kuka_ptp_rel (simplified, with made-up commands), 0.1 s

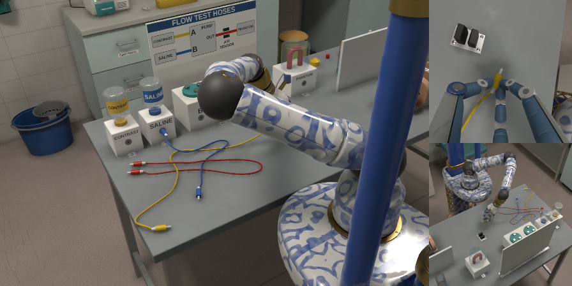R joints -58 65 -81 112 41 59 156, 453 -92 59, -12 -48 -87, -97 24 0, 6, tips 0 -23 145, 7 0 147, -2 2 146. Torso joints 501. Base. Camera -355 570 720, 74 -37 -57, -48 -87 -6

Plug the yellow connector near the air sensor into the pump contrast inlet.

PTP_REL {A1 -2.10, A2 -2.23, A3 0.62, A4 1.47, A5 -0.28, A6 -4.24, A7 -5.43}
GRIP(23.9)
